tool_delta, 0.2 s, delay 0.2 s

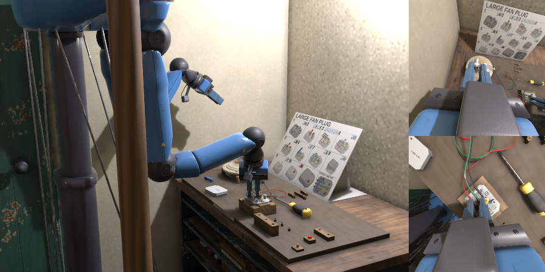R 159 553 1506, 4 94 34, 99 0 -12, 15. L 53 290 1890, 69 65 32, 41 0 -91, 15. Base. Camera 638, 0 23 97, 100 2 0

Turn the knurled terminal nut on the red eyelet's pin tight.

R499497499523500436485 L500500500 B500500500
